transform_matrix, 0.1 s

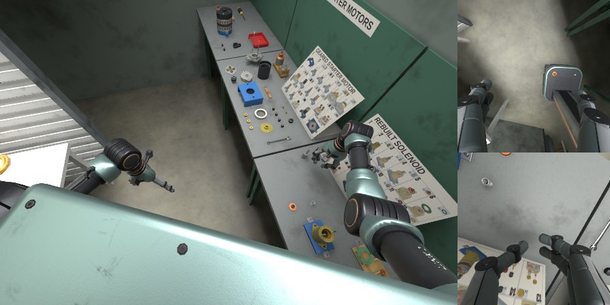R 587 -284 915, 1 9 -100, 57 82 8, 16, tips 0 -17 146, 12 16 146, -12 16 146. L 291 359 980, 0 0 -100, 0 -100 0, 126, tips 0 75 145, 12 -74 147, -12 -74 147. Base. Camera 115 17 1660, 49 12 -86, 25 -97 0
right matrix: -0.824 0.567 0.010 0.587 0.565 0.820 0.089 -0.284 0.042 0.078 -0.996 0.915; gripper: 0.016; thumb: 0.000 -0.017 0.146; index: 0.012 0.016 0.146; middle: -0.012 0.016 0.146
left matrix: 1.000 0.002 0.003 0.291 0.002 -1.000 0.001 0.359 0.003 -0.001 -1.000 0.980; gripper: 0.126; thumb: 0.000 0.075 0.145; index: 0.012 -0.074 0.147; middle: -0.012 -0.074 0.147
base: 0.000 0.000 0.000

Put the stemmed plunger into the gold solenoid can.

right matrix: -0.824 0.567 0.008 0.587 0.565 0.820 0.088 -0.283 0.044 0.077 -0.996 0.915; gripper: 0.017; thumb: 0.000 -0.018 0.146; index: 0.012 0.017 0.147; middle: -0.012 0.016 0.147
base: 0.020 -0.007 0.066
